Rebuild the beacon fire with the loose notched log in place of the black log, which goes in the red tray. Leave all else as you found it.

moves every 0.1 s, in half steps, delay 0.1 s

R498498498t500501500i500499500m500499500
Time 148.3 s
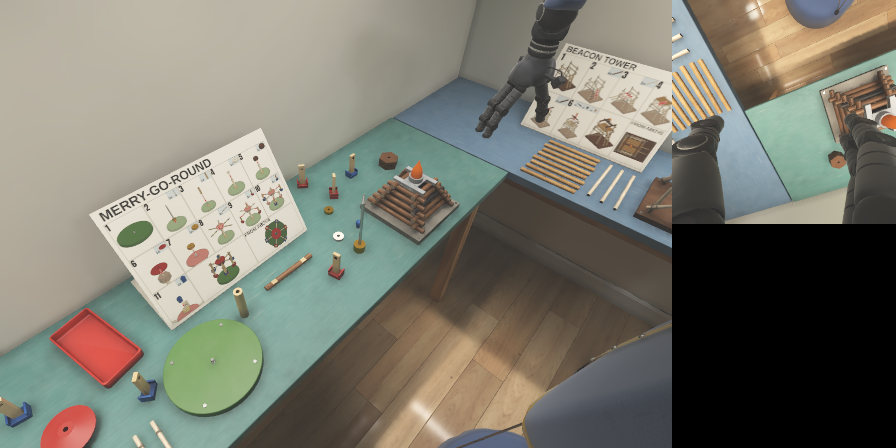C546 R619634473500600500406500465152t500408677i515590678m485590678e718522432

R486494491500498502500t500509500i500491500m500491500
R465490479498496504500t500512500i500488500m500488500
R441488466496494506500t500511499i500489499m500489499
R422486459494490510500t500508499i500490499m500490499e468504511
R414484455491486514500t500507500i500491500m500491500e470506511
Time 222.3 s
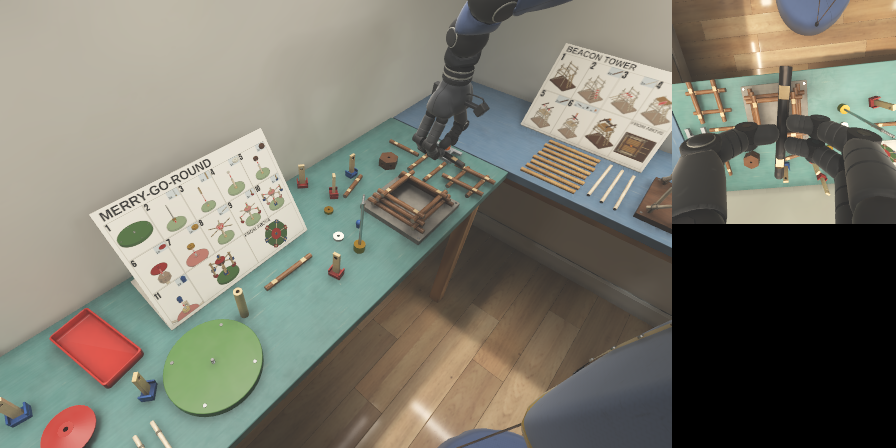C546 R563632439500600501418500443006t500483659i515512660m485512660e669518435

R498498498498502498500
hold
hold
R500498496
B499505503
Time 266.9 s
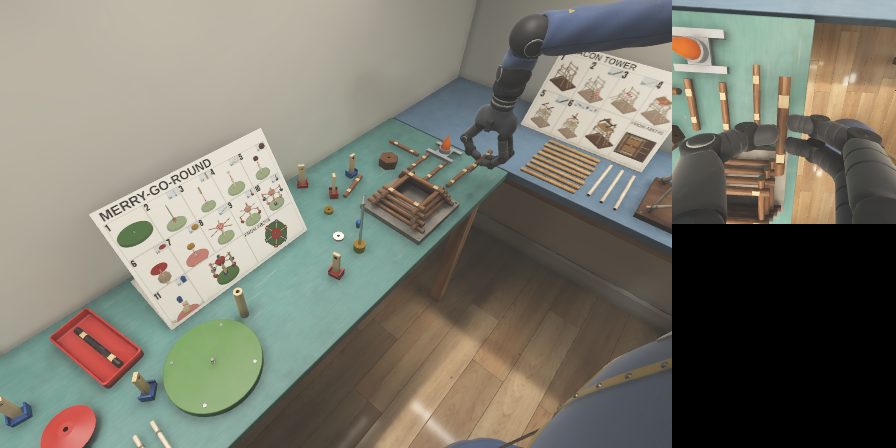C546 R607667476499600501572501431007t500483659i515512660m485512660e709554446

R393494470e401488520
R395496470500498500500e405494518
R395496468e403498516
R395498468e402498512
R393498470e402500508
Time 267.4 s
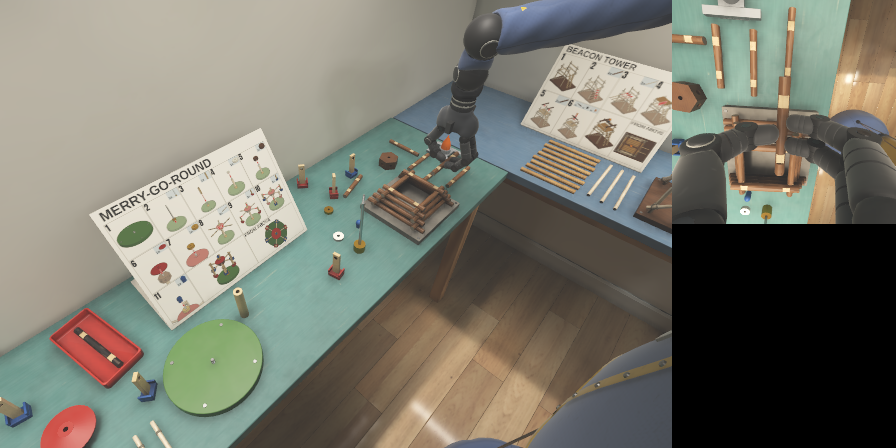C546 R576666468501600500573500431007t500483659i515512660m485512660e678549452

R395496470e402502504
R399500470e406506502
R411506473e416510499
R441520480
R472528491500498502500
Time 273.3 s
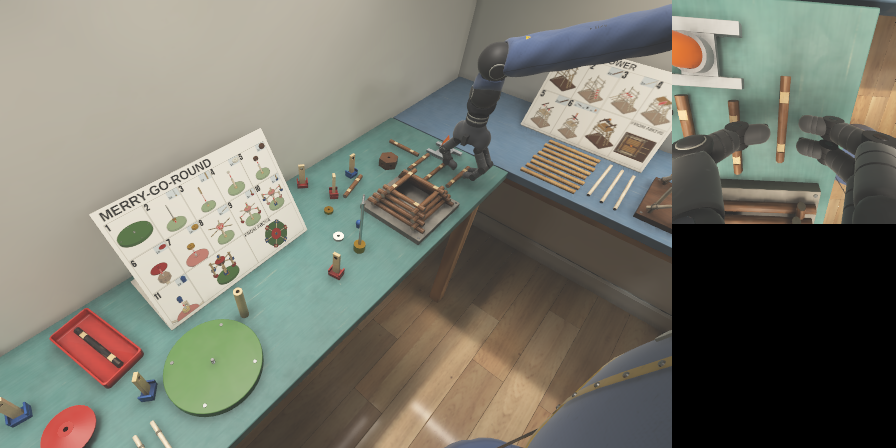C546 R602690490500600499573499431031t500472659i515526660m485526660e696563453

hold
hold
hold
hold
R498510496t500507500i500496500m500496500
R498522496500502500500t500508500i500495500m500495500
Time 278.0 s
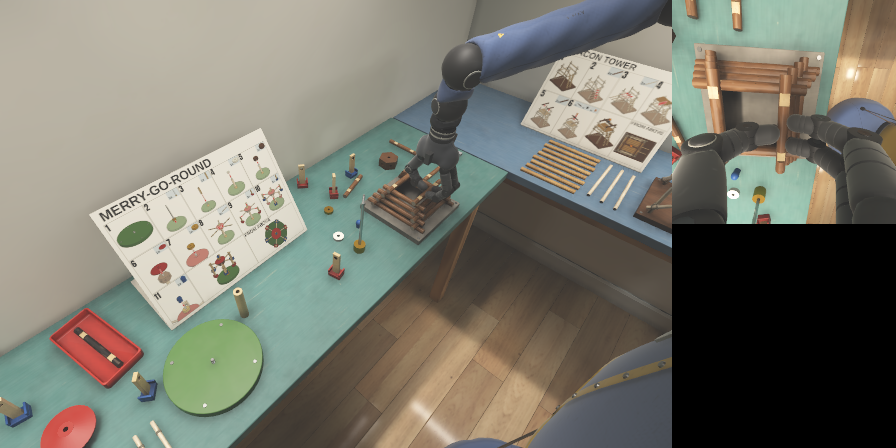C546 R565674447500600500573500431006t500483659i515512661m485513660e667551453

R500506498
R498504498
hold
hold
R500498498
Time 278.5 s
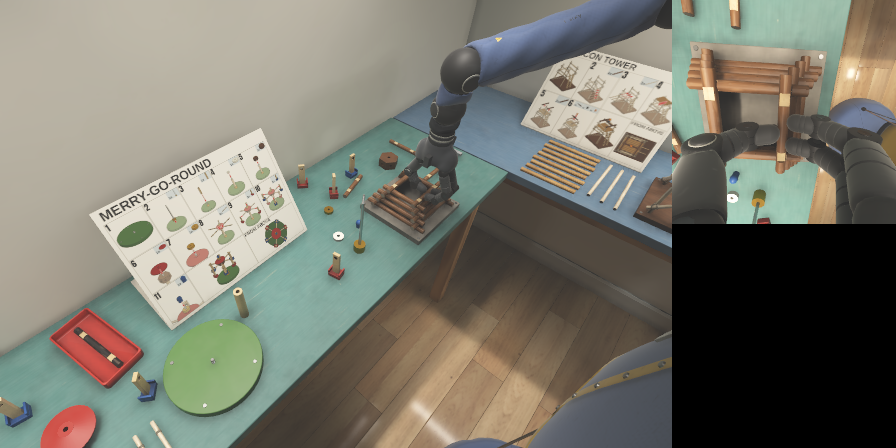C546 R565676447500600500573500431006t500483659i515512661m485513660e666553453

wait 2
R500498496t500505498i500496498
R500500496t500502499i500499499m500499499
Rt500499500i500501500m500501500
Rt500498499i500503500m500503500
Rt500496500i500504501m500504501
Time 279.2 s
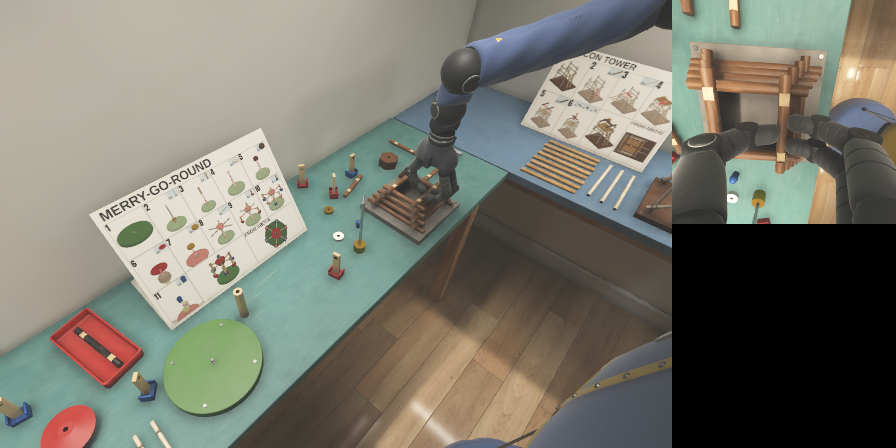C546 R565676447500600500573500431008t500483659i515513660m485513660e667553453

R500494498t500495500i500505500m500505500
R500472500t500490501i500512500m500511500
R504450510t500492500
R515448537t500495500
R525460569e534484495
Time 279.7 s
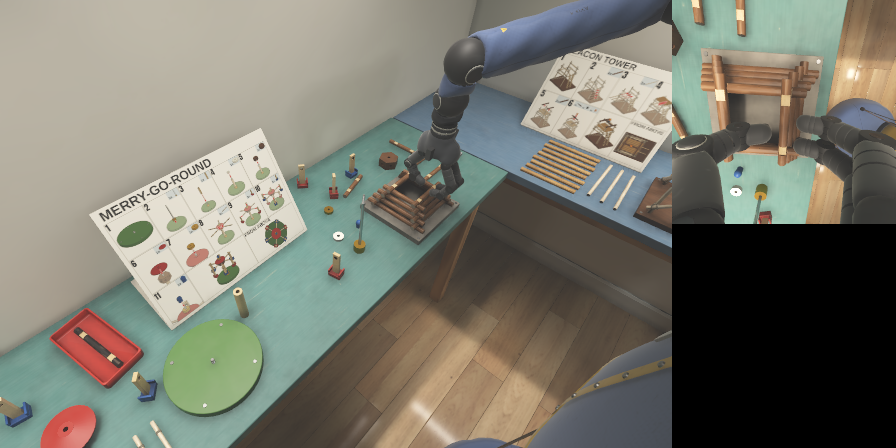C546 R566670449500600500573500431029t500473659i515525660m485524660e668550453

R531478589e534494497
R534490595e530502499
R536496597
R538496599
R536500597
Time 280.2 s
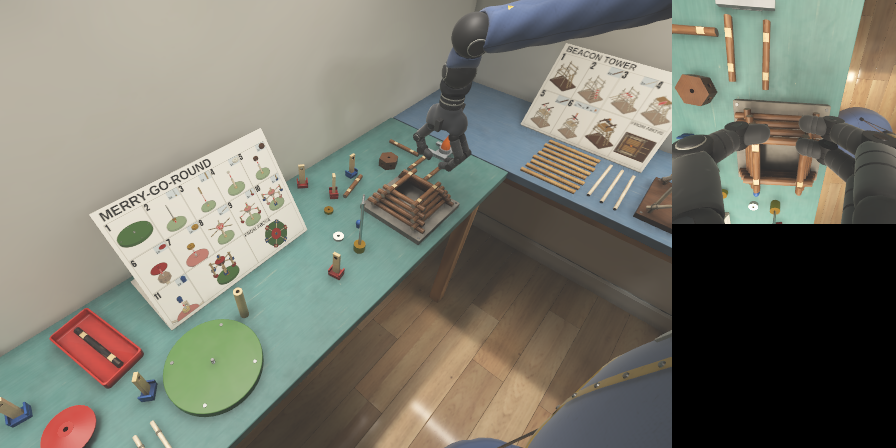C546 R577666477500600499573500431031t500472659i515526661m485526660e678549452

R536510593
R529538575e498526508
R520566557e492538512
R511582530e489548514
R504586508e489550514
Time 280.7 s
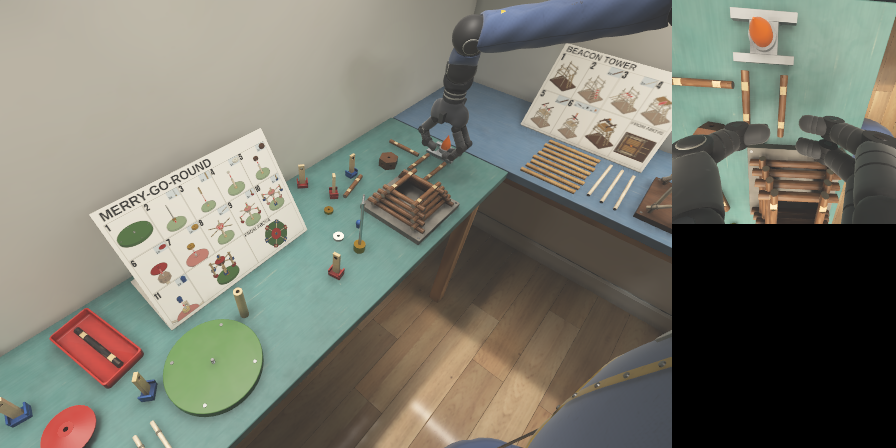C546 R584679496500600499573499431031t500472659i515527661m485526660e677557454

R500570496e490546512
R498548494e494532508
R498524496
R500506496
R500498496
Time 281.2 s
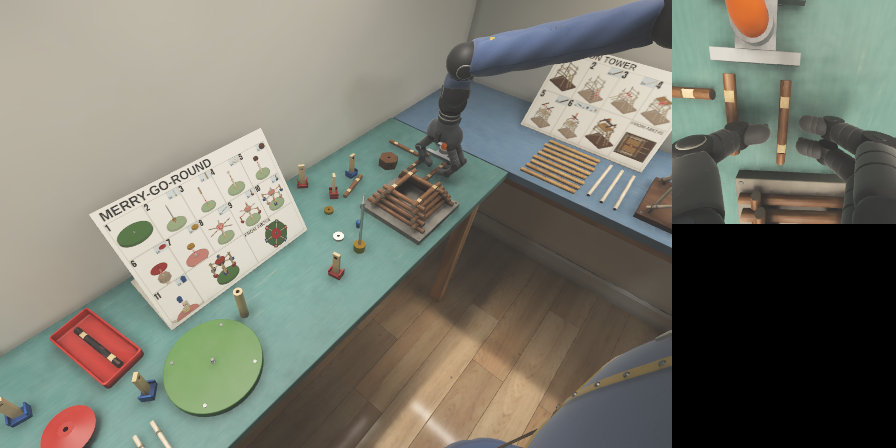C546 R584691496500600500573500431031t500472659i515527661m485526660e676563456

hold
hold
hold
R500510496t500506499i500495499m500496500
R500520496t500507499m500495500
R500516498t500506500i500495500m500495500
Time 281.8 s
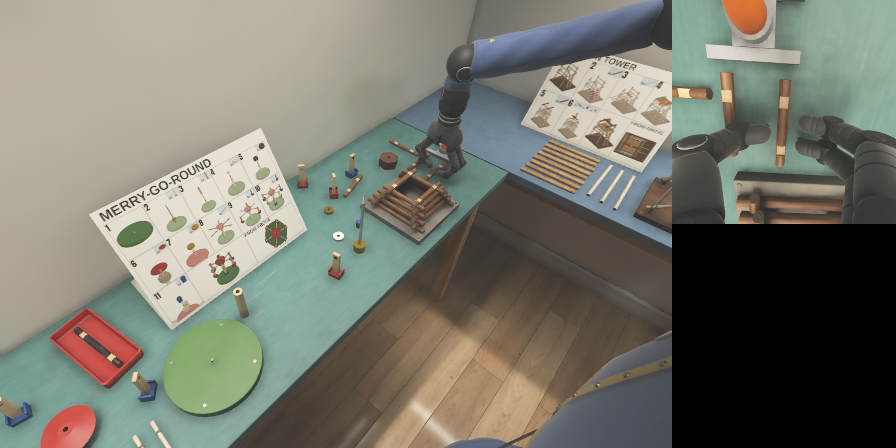C546 R584693495500600500573500431027t500475659i515524660m485524660e676564456

Ri500495500m500495500
Rt500502500i500495500m500495500
Rt500502500i500495500m500495500
Rt500503500i500495500m500495500
Rt500504500i500495500m500495500
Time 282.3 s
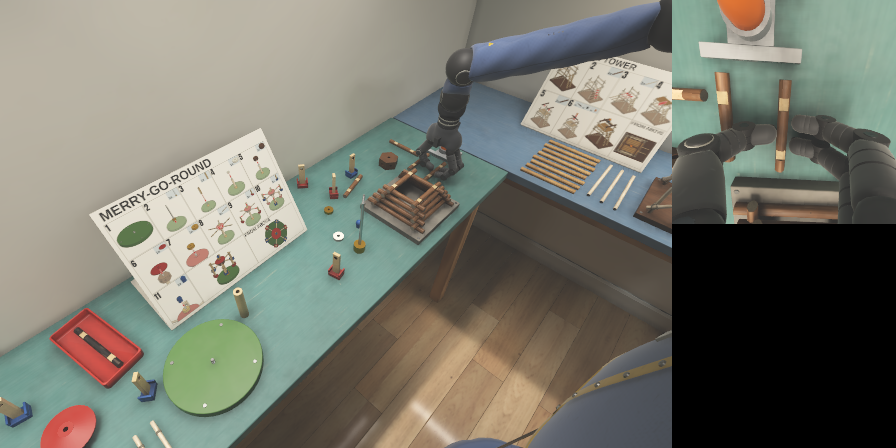C546 R584695496500600500573500431013t500481659i515516660m485516660e676565456

Rt500504500i500495500m500495500
Rt500504500i500495500m500495500
Rt500499500i500495500m500499500
Rt500501498i500499499m500499499
Rt500504497i500498498m500498498
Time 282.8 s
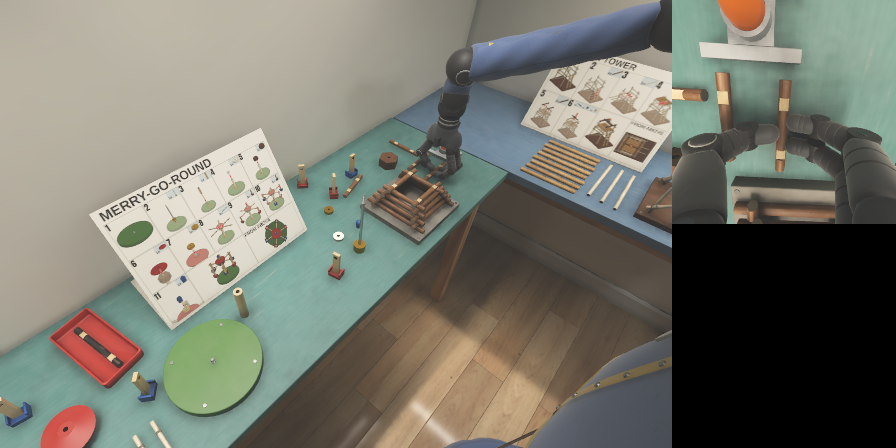C546 R584694496500600500573500431007t500482659i515511661m485512660e676565456

Rt500506496i500498497m500497497
Rm500496498
R500492496t500506497i500496498m500495498
R500472496
R500446498
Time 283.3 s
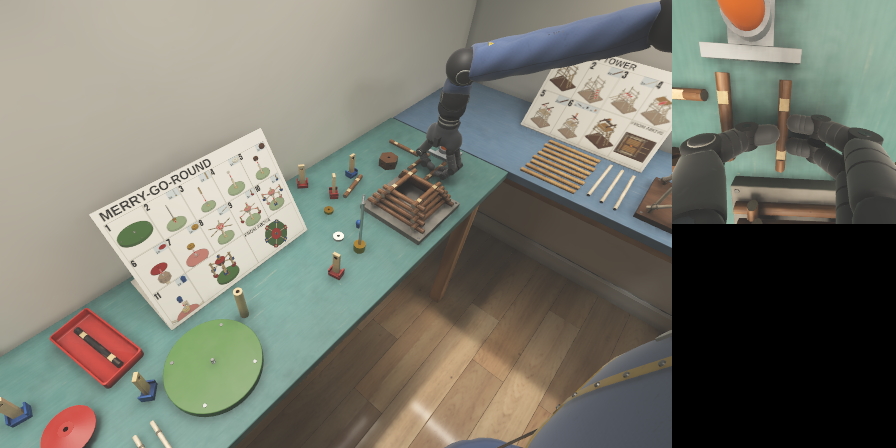C546 R584692495500600500573500431007t500483659i515512660m485512660e677564456

R500422498
R498406496500504500500e504454488
R489402484500512500500
R479408469500524498500
R464436445498546498500
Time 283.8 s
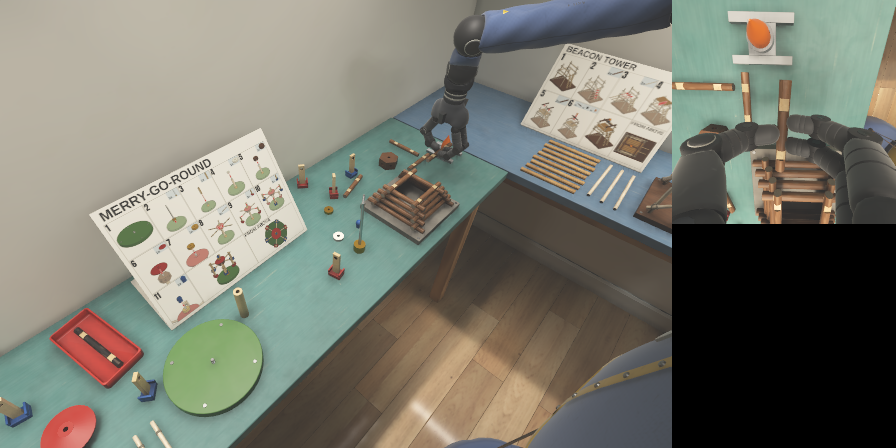C546 R583672493499600501568501427007t500483659i515512660m485512660e679554453

R453468428498564500500
R449488424500574500500e470510505
R451496428498576498500e464510505
R453496430498576500500e464518507
R455498432498576500500e470520507
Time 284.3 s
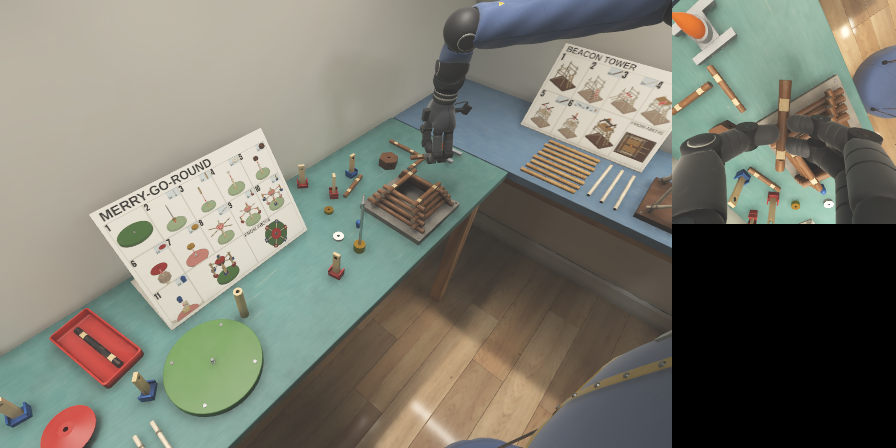C546 R569665474500600500504500400007t500483659i515512660m485512660e672553453

R455498432500576500500e464516505
R451498424500578500500e460518506
R449496422498574500500e454508502
R447500422498564500500e446478492
R453506430500550500500e445456484
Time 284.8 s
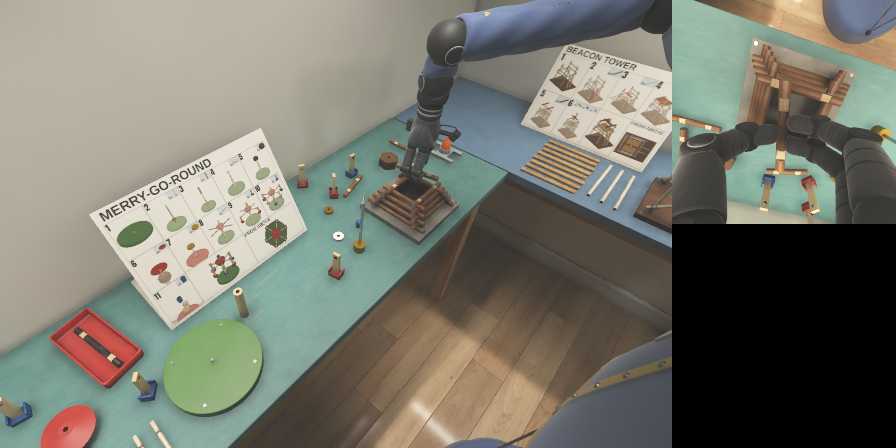C546 R557665456500600500444500417007t500483659i515512660m485512660e663555454

R470514451500528500500e460474490
R487522474e482506501
R496516492e496514504
R500506498e502506502
Re502504502
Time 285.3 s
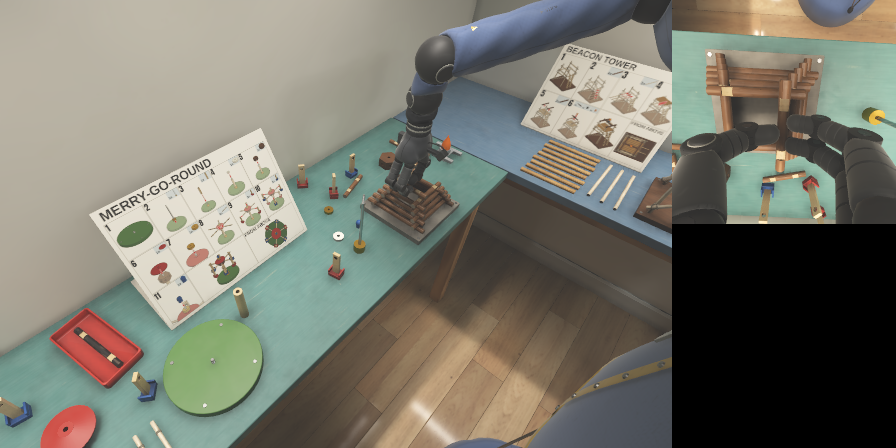C546 R551670448500600500431501428007t500483659i515512660m485512660e653550452

hold
hold
hold
R500500498
R498508498
R498516498
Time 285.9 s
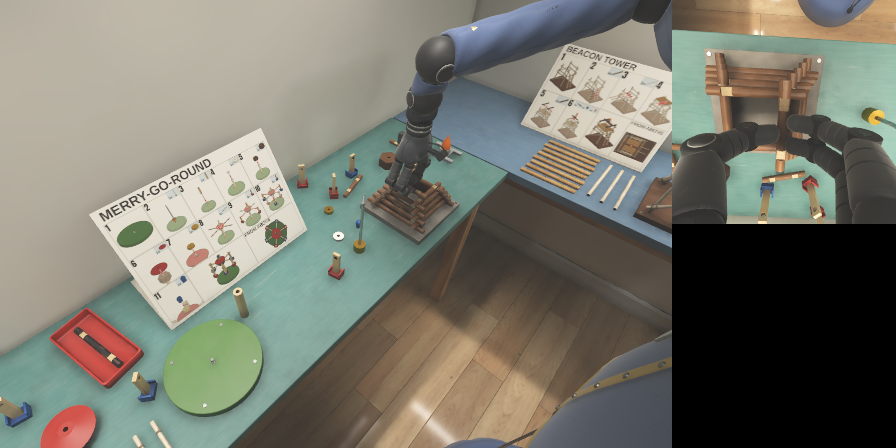C546 R551670448500600500431500428007t500483659i515512660m485512660e653550452

R498516498
R500510498
R500504498
hold
hold
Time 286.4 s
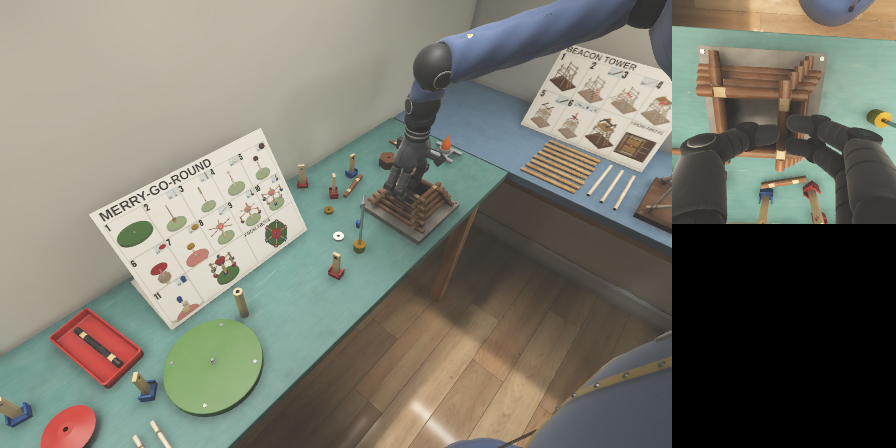C546 R551674448500600500431500428007t500483659i515512660m485512660e653552453

R500498496t500505498i500497499m500496499
R500500496t500502499i500499499m500499499
Rt500499500i500501500m500501500
Rt500497500i500502500m500502500
Rt500496500i500504500m500504500
R500494498t500495500i500505500m500505500
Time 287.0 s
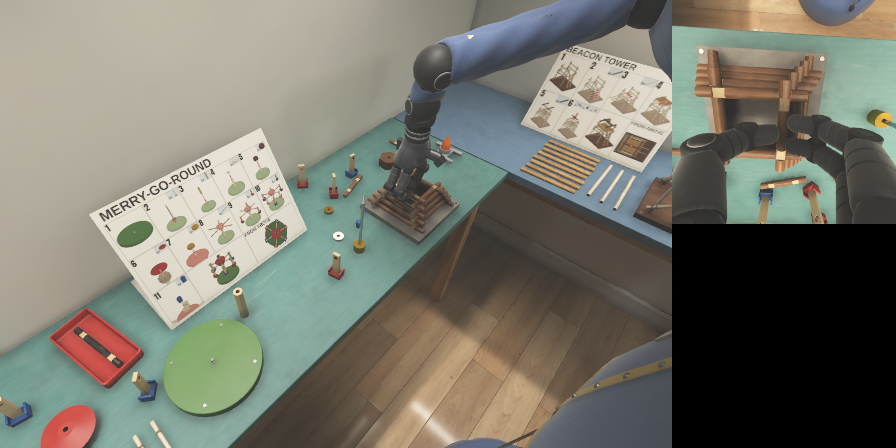C546 R551674448500600500431500428008t500482659i515513660m485513660e653553453

R500474502t500490500i500512500m500512500
R500454510t500493500
R503450538
R509460568e514484495
R511478590e512492498
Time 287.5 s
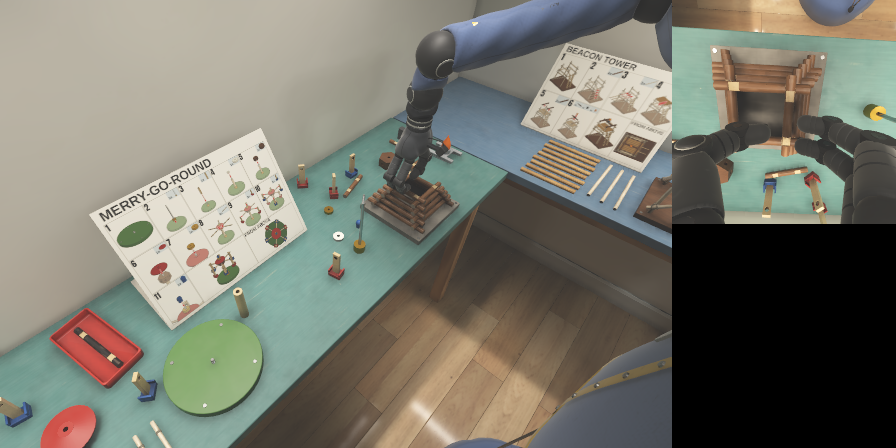C546 R552666454500600500431500428030t500472659i515526660m485525660e656548451

R512492596e506504502
R512496598e500510504
R514498598e496508502
R514496598502500500500
R514496598
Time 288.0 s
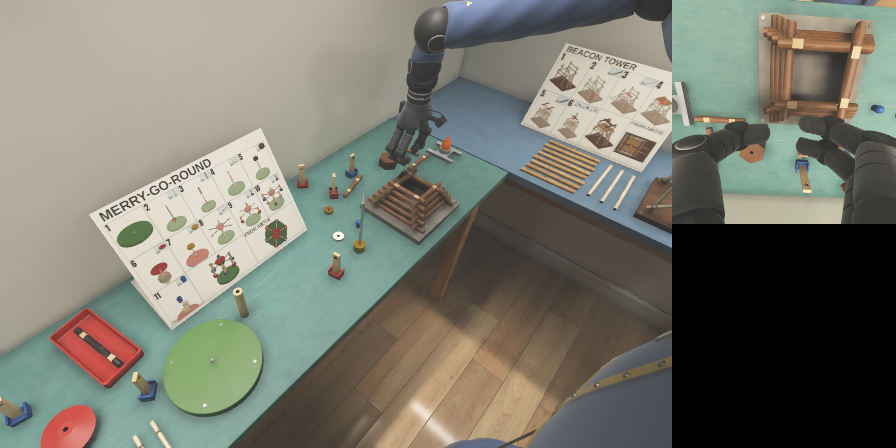C546 R555665481500600499431499428031t500472659i515526660m485526660e656549452

R512496600
R512498598
R512498598e464512499
R514498598
R512504596
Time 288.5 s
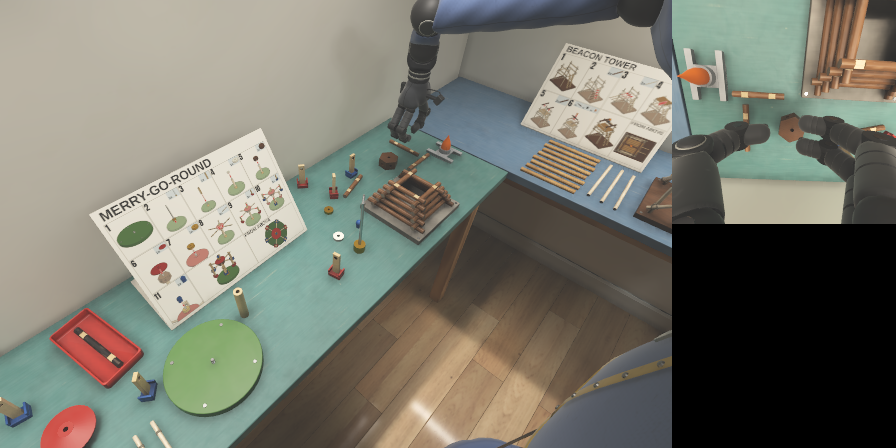C546 R559664509500600499431499428031t500472659i515526660m485526660e648552452

R512518592
R509546572
R506574546
R503586520
R500582504e484554509
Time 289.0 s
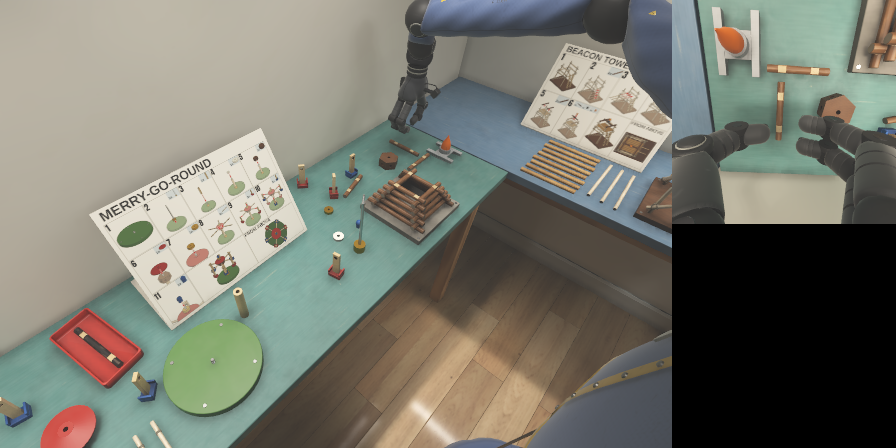C546 R562677528500600499431499428031t500472659i515526660m485526660e638565454

R500568496
R498546494
R500522496
R500506496
hold
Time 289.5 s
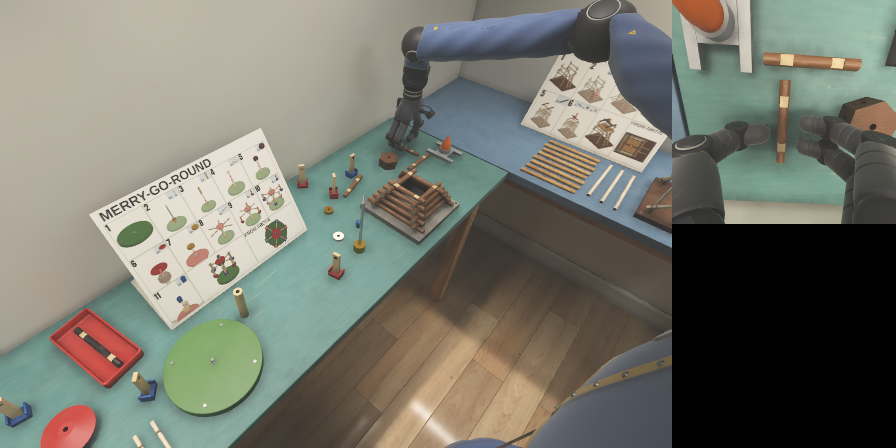C546 R562690529500600500431500428031t500472659i515526660m485526660e638570455

hold
hold
R500512496t500507500i500495500m500495500
R500524496
R500518498i500495500m500495500
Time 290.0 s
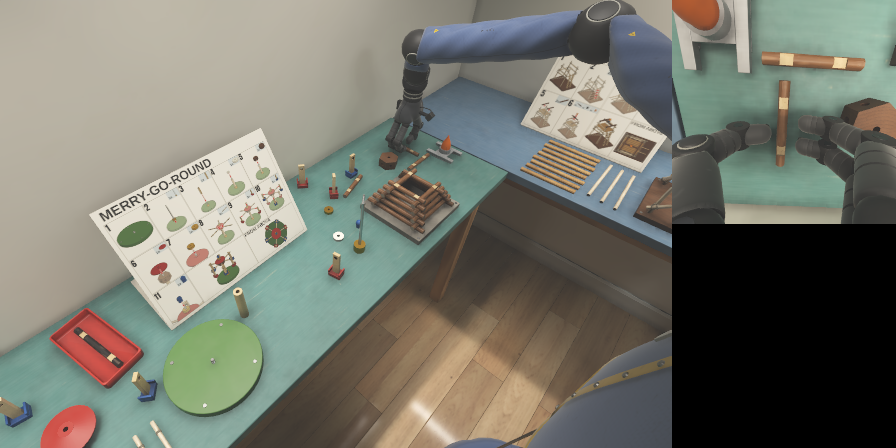C546 R562693528500600500431500428026t500475659i515524660m485524660e638571455

R500502498t500503500i500495500m500495500
R500496496i500495500m500495500
Rt500502500i500495500m500495500
Rt500503500i500495500m500495500
Rt500504500i500495500m500495500
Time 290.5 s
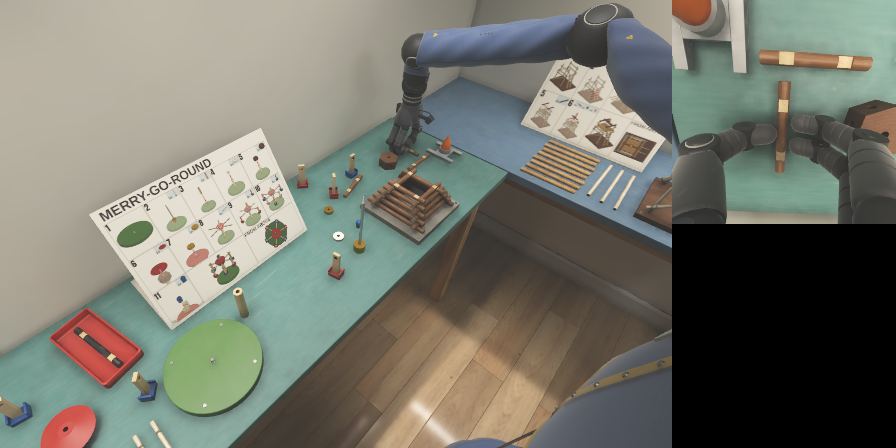C546 R562695528500600500431500428012t500481659i515516660m485516660e638573455

Rt500504500i500495500m500495500
Rt500504499i500495500m500495500
Rt500500499i500499500m500499500
Rt500502498i500499499m500499499
Rt500503497i500498498m500498498
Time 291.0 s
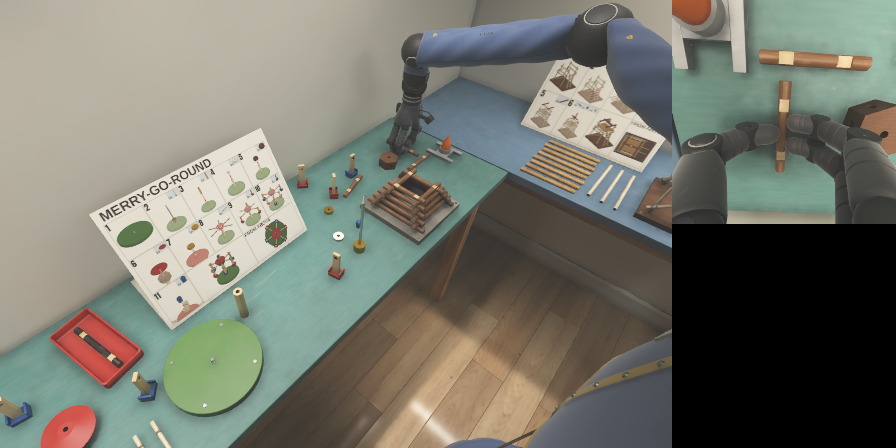C546 R562694528500600500431500428007t500483659i515512661m485512661e638573455

Rt500504498i500497498m500497498
hold
R500492498t500505498m500496498
R500474498i500496498
R500448496
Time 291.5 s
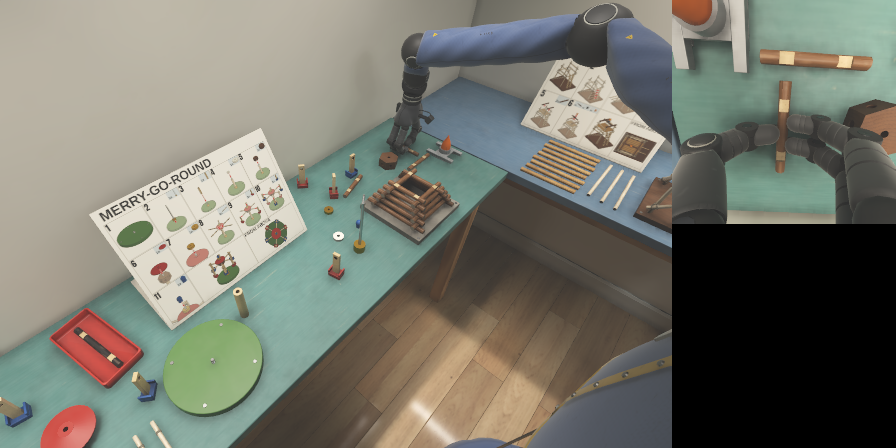C546 R562693529500600500431500428007t500483659i515512660m485512660e638572455

R500424496t500506497i500495498m500495498
R500408494e492458490
R499400486e496448488
R501404474e506452490
R502428446e526456493
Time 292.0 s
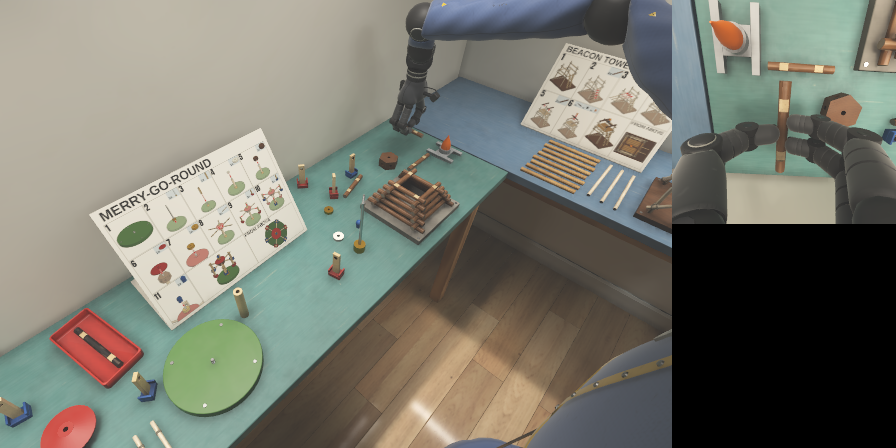C546 R562670526500600501431500428006t500483659i515512660m485512660e642557453

R503456418
R504476404
R504492400
R504498396
R504500396e536496501
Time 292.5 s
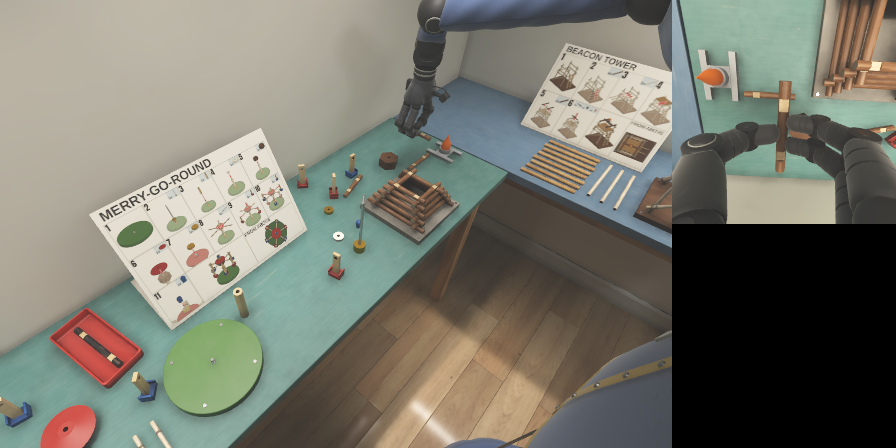C546 R563664502500600501431501428006t500483659i515512660m485512660e658550452

R504498394e532492499
R502498396
R502498396
R504502398
R502504404e514504501
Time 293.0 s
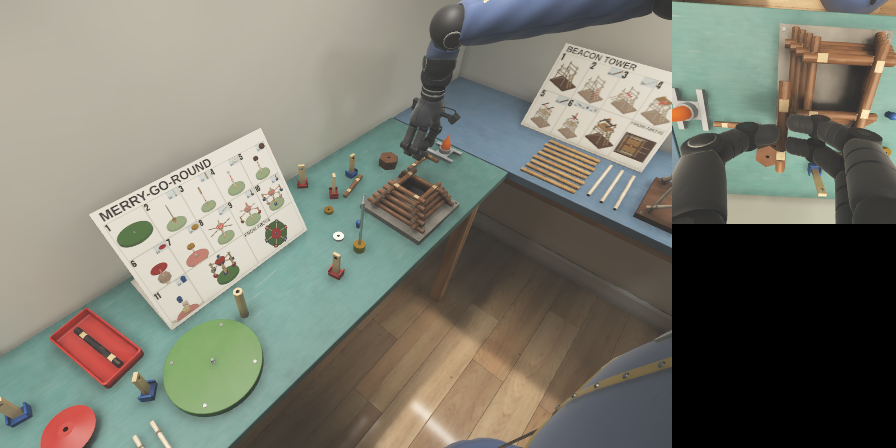C546 R564664474500600501431501428006t500483659i515512660m485512660e666548452

R503512414e508506502
R502522444e500516506
R501530474e496522508
R500522492
hold
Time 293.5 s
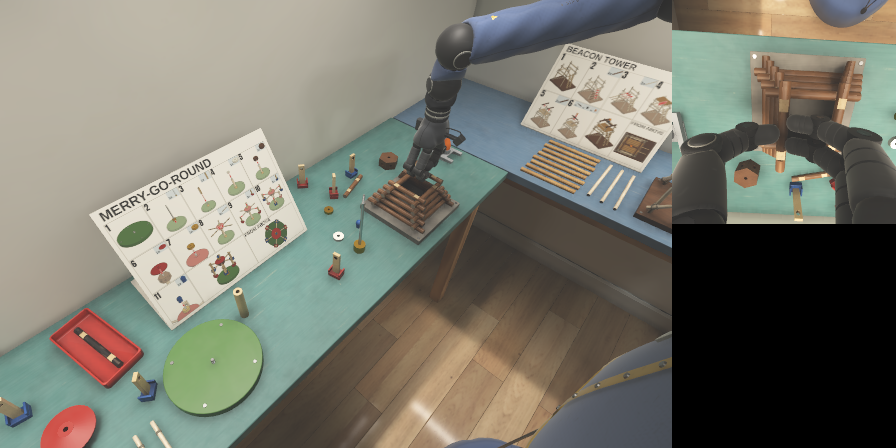C546 R564669462500600501431501428006t500483659i515512660m485512660e667549452

hold
hold
hold
R498498498
hold
hold
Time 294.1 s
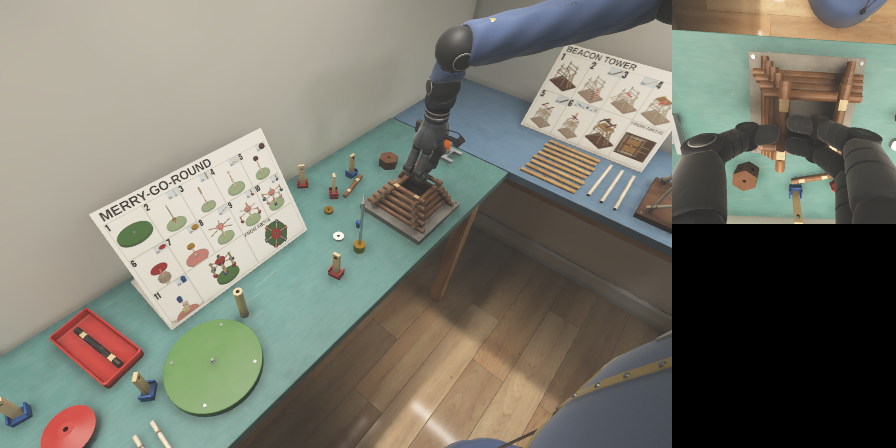C546 R564670461500600500431500428006t500483659i515512660m485512660e667550453

R500508498
R500518498
R500518498
R500510496
R500504496
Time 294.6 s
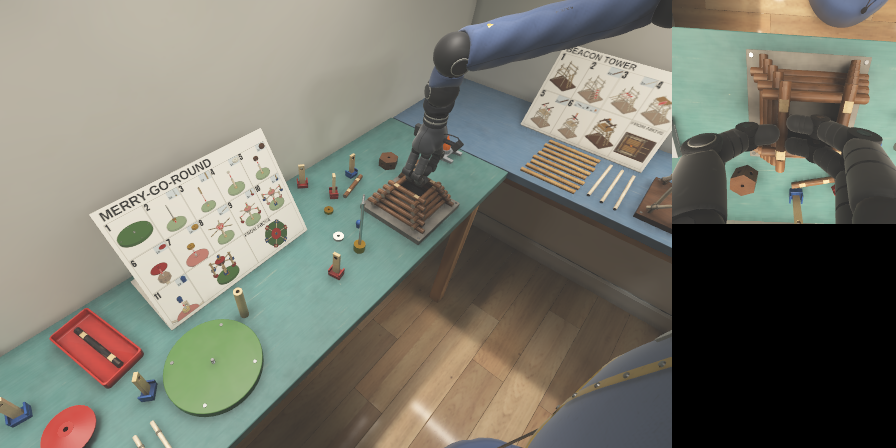C546 R564673462500600500431500428006t500483659i515512660m485512660e666553453

hold
R500498498
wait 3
R500500498t500503499i500497499m500497499
Rt500500499i500499500m500499500
Rt500498500i500502500m500502500
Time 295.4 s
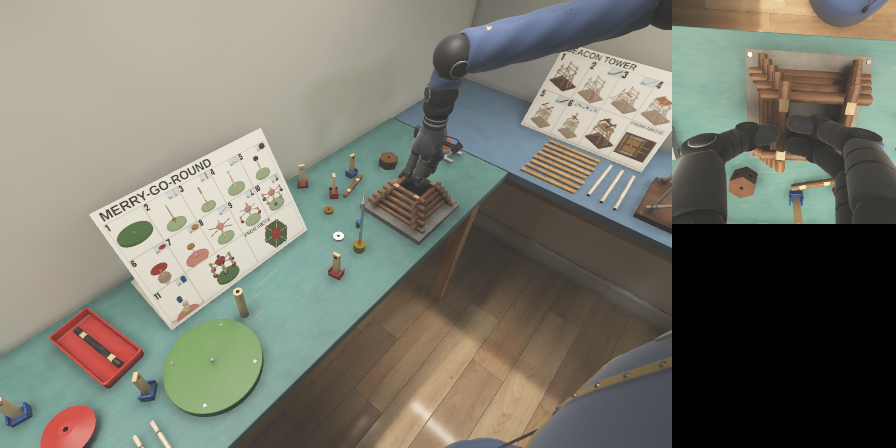C546 R564674462500600500431500428006t500483659i515512660m485512661e666553453

Rt500497500i500503500m500503500
Rt500496500i500505500m500505500
R498494498t500493500i500509500m500509500
R500470500500496500500t500491500i500511500m500511500
R502448510500488500500t500494500
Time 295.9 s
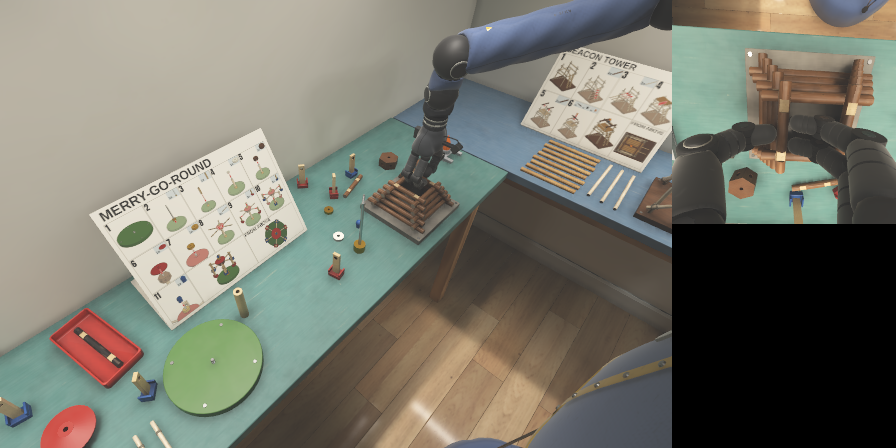C546 R564674462500600500431500428020t500477659i515519660m485519660e666552453

R508448540500464500500e508470490
R511458570500440500500e502464488
R513476580500428500500e491462486
R513490576500424500500e488474490
R513496574502420500500e486482493
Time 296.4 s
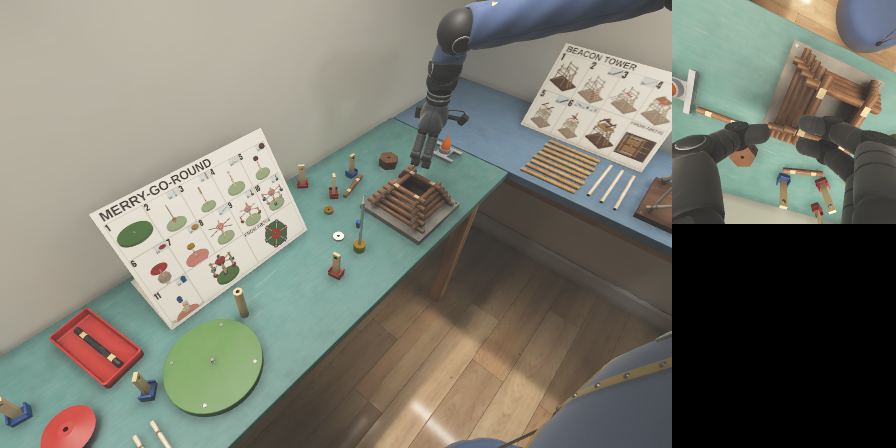C546 R567664477500600499471499404031t500472659i515526661m485526661e666543450

R515496573502420500500
R513496572502420500500
R515502577502420500500
R515508579502420500500
R513536572502430502500e476536513
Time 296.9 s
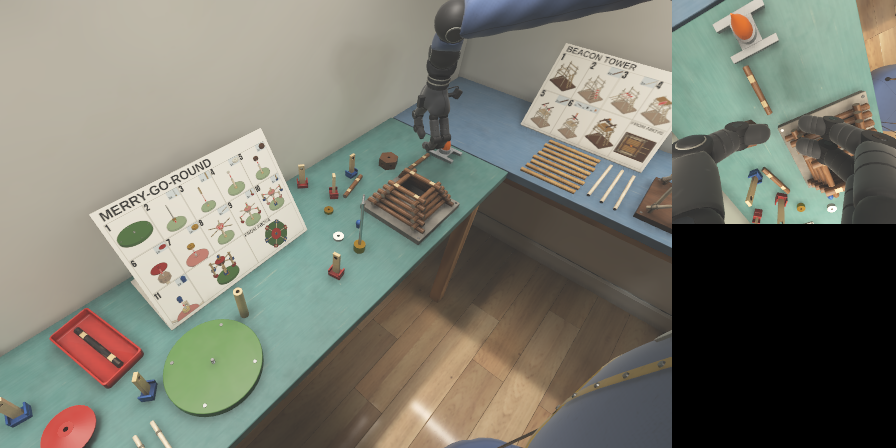C546 R570664496500600499538499408031t500472659i515526661m485526661e662540449

R508566556504446502500e491582530
R507590532504470500500e505612538
R502594510502490500500e507608532
R500578496
R500554494
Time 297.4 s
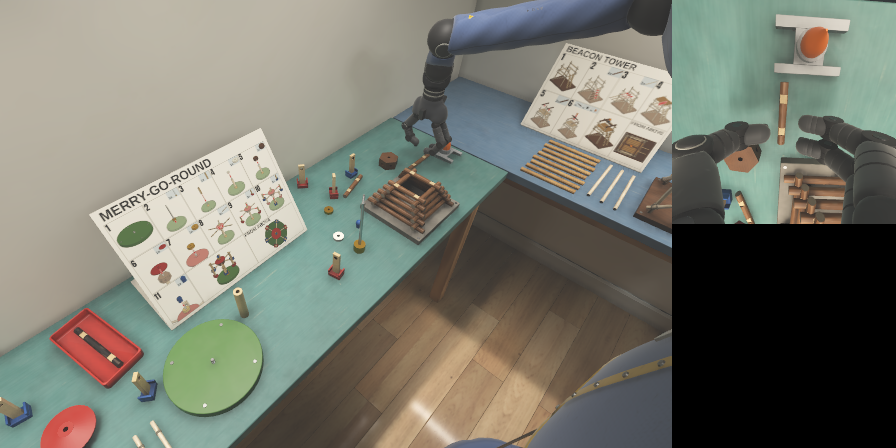C546 R573683509500600499572499431031t500472659i515526661m485526661e660558455

R500524494
R500508496
hold
hold
hold
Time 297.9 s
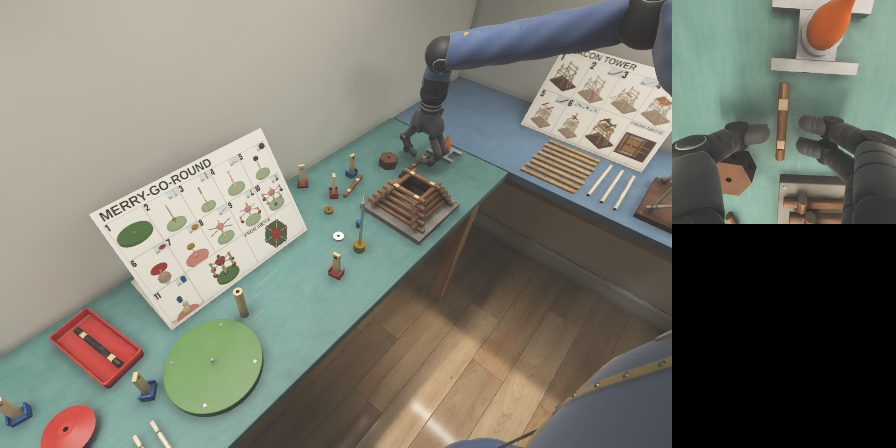C546 R573691509500600500572500431031t500472659i515526661m485526661e660564456

R500512498t500506500i500496500m500496500
R500524500t500508500i500494500m500494500
R500518498
R500504498i500494500m500494500
Rt500502500i500494500m500494500
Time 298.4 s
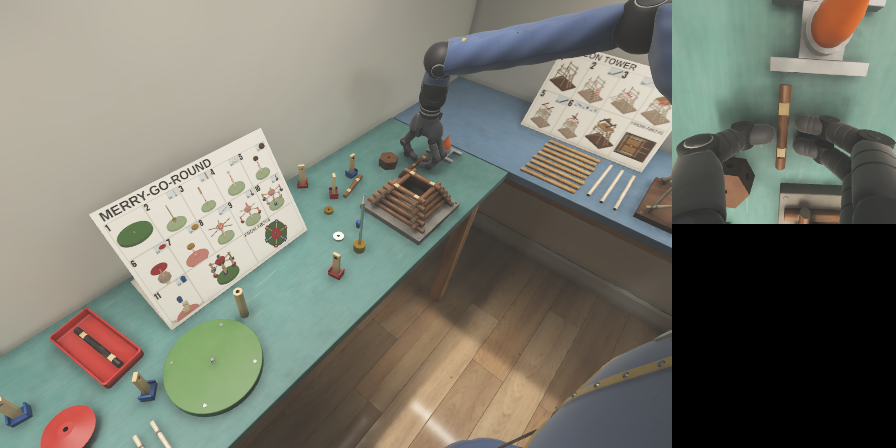C546 R573695509500600500572500431019t500479659i515521661m485521661e660566456

Rt500502500i500494500m500494500
Rt500503499i500494499m500494499
Rt500504499i500494499m500494499
Rt500504500i500495500m500494500
Rt500500499i500499500m500499500
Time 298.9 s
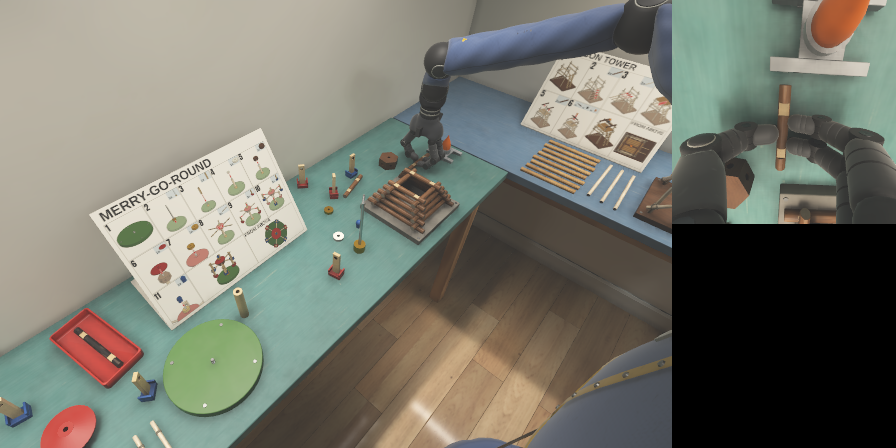C546 R573695509500600500572500431008t500482659i515513660m485513660e660566457

Rt500502498i500499498m500499498
Rm500499498
Rt500504499i500497499m500497499
Rt500504499
Rt500504498i500496499m500496499
